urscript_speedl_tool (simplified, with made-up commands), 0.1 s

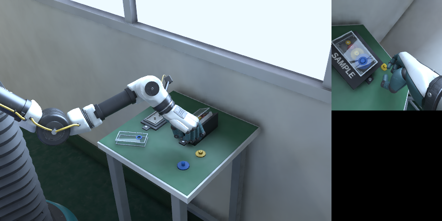R 30 805 935, 5 100 -3, 93 -6 -37, 9, tips 18 30 106, 18 64 108, 7 43 74, -10 40 66, -21 39 59. Base. Camera 1649, -3 59 81, 100 5 0

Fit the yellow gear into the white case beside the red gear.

speedl(in_tool([-0.019, 0.108, 0.068, 0.00, 0.00, 0.00]), a=5)
rq_move(231)
set_thumb([0.000, 0.000, 0.000])
set_index([0.000, 0.000, 0.000])
set_middle([0.000, 0.000, 0.000])
set_ring([0.000, 0.000, 0.000])
set_little([0.000, 0.000, 0.000])
set_base([0.000, 0.000, 0.00])
